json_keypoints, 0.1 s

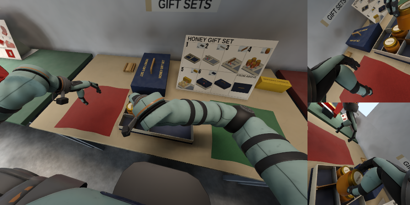R 367 152 154, 16 13 -98, 73 66 20, 46, tips 13 10 104, 18 68 105, 4 69 105. L 389 381 144, 0 0 -100, -97 25 0, 63, tips 13 -1 105, 17 -78 106, 4 -77 105. Base. Camera 163 21 510, 56 16 -82, 22 -97 -4
{"right": {"points": [347.6, 137.3, 271.4, 342.7, 130.7, 147.2, 390.9, 174.2, 160.6], "thumb": [13.0, 9.5, 104.4], "index": [17.9, 67.9, 105.3], "middle": [3.7, 69.0, 105.2]}, "left": {"points": [388.6, 380.8, 263.6, 348.5, 391.6, 143.6, 429.1, 370.4, 143.6], "thumb": [12.8, -1.2, 104.6], "index": [17.5, -77.6, 105.7], "middle": [3.6, -76.8, 105.2]}, "base": [0.0, 0.0, 0.000]}

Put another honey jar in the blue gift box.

{"right": {"points": [332.6, 180.3, 271.7, 333.0, 179.7, 149.0, 368.4, 214.6, 159.5], "thumb": [13.7, 19.5, 103.4], "index": [17.6, 62.8, 105.0], "middle": [4.0, 64.9, 104.3]}, "left": {"points": [388.5, 380.6, 263.6, 348.3, 391.5, 143.6, 429.2, 370.2, 143.7], "thumb": [12.8, -1.3, 104.6], "middle": [3.6, -77.0, 105.3]}}
